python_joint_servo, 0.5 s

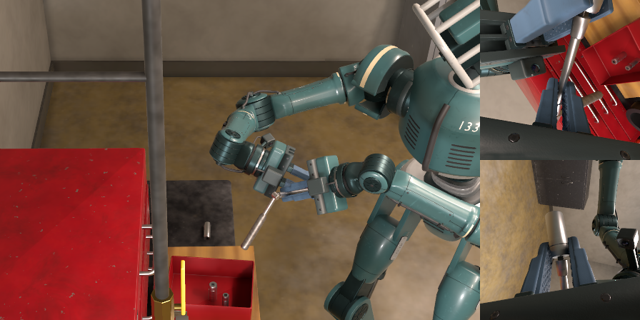R joints 69 39 -50 81 140 -92 6, 449 -108 278, -42 85 -30, -39 13 91, 21. L joints 95 17 -75 85 -84 51 -126, 529 -120 308, 27 -78 -57, 37 63 -68, 7. Torso joints 394. Camera 1530 588 1426, -58 -49 -65, -67 74 4
right.servo_j([1.210, 0.689, -0.868, 1.405, 2.450, -1.614, 0.107])
right.gripper.move(0.021)
left.servo_j([1.658, 0.301, -1.314, 1.481, -1.472, 0.896, -2.206])
left.gripper.move(0.007)
torso.move(0.394)

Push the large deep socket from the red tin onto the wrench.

right.servo_j([1.221, 0.658, -0.878, 1.355, 2.468, -1.658, 0.115])
right.gripper.move(0.000)
left.servo_j([1.657, 0.303, -1.314, 1.484, -1.473, 0.894, -2.212])
left.gripper.move(0.000)
